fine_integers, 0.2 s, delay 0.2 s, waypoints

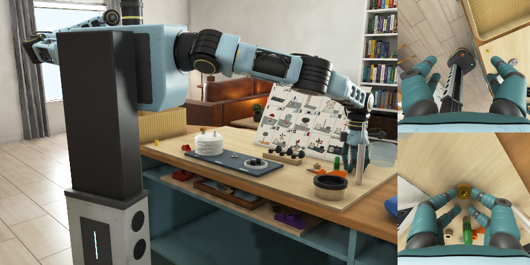R 437 -589 889, 0 0 -100, -90 -44 0, 21, tips 18 -18 131, 19 19 131, -19 14 130, -19 -13 130. L 369 354 1188, 0 0 -100, 73 -68 0, 94, tips 19 55 131, 19 -55 131, -19 -55 131, -19 55 131. Base. Camera -804 -668 1292, 86 46 -23, 47 -88 -2
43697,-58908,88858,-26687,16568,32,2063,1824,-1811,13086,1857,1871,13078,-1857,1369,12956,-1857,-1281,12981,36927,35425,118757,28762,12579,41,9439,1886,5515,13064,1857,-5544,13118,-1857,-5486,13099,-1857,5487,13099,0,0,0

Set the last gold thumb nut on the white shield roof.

45072,-56513,93978,-28444,13329,53,424,1820,-172,12388,1857,-872,11859,-1857,-730,12022,-1857,810,11951,36914,35470,118749,28757,12577,41,9465,1884,5589,13066,1857,-5549,13047,-1857,-5482,13097,-1857,5482,13097,5,-25,13
